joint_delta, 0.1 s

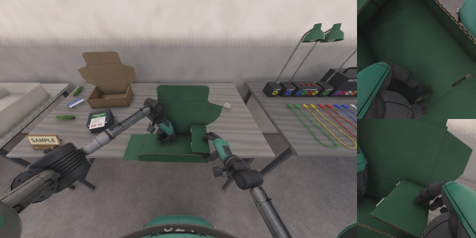R joints -25 14 -7 123 23 -26 11, 411 -125 864, 41 44 -80, 90 -5 44, 86, tips 15 -3 124, 21 96 125, 6 100 125, -12 95 121, -28 93 108. L joints 50 20 -56 73 55 -83 -53, 496 98 822, 5 45 -89, 3 89 45, 23, tips 22 -45 123, 24 -60 122, 5 -105 125, -12 -107 122, -28 -103 103. Torso joints 320. Base. Head 0 43. Camera 102 0 1377, 70 0 -72, 0 -100 0

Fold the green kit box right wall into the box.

R512479496492461465495497t499501500i500499500m498497500r499496501 L509487480477479489502485t500472483i496518493m501502502r500500500l500500500 B500500500
